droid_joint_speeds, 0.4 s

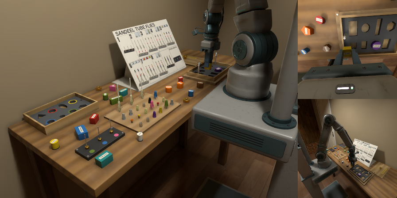R joints 33 19 -12 134 9 27 -52, 315 -240 91, 0 0 -100, 0 -100 0, 26. Torso joints 561. Base. Camera -131 835 480, 54 -71 -46, -80 -60 -3

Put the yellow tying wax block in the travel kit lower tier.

[0.19, 0.27, 0.09, -0.07, 0.12, -0.20, -0.15, 0.86, 0.000, 0.000, 0.000, 0.000]
